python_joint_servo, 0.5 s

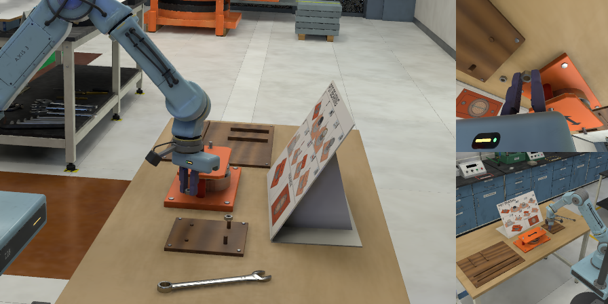R joints -25 33 -19 106 1 50 -75, 544 94 59, 0 -1 -100, -87 50 0, 16. Torso joints 460. Base. Camera 770 -1450 641, -8 95 -30, 99 10 4
arm.servo_j([-0.433, 0.582, -0.328, 1.849, 0.020, 0.875, -1.310])
arm.gripper.move(0.016)
torso.move(0.460)
base.move(0.000, 0.000, 0.000)

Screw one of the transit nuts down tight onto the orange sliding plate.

arm.servo_j([-0.332, 0.536, -0.076, 1.723, -0.228, 1.029, -2.005])
arm.gripper.move(0.000)
